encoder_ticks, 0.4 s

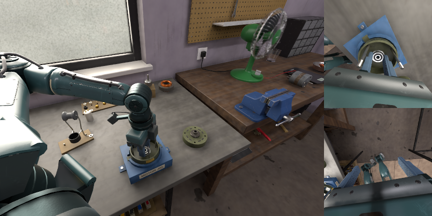R joints 108 65 -84 122 -71 105 -98, 350 -262 233, 1 0 -100, -37 -93 0, 110. L joints 102 71 -113 133 85 -80 -14, 322 266 62, 0 0 -100, 97 25 0, 29. Torso joints 383. Base. Camera 100 47 474, 66 44 -61, 55 -83 0
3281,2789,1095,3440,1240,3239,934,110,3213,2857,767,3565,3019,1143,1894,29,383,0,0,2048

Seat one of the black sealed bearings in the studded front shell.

3283,2788,1097,3439,1243,3242,935,110,3213,2861,769,3571,3018,1141,1896,44,382,0,0,2048
